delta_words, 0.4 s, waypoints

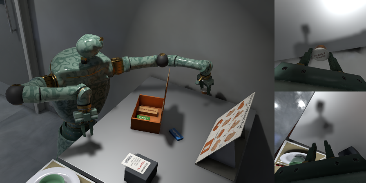R -195 886 972, 14 93 -35, 92 1 40, 26. L 521 917 1489, 23 96 15, -53 -1 85, 52. Base. Camera 980, 3 54 84, 100 -6 0

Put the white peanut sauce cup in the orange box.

R left 1 near 1 tipaway 0 L left 2 up 2 near 1 tipaway 0 close 3 B484423541
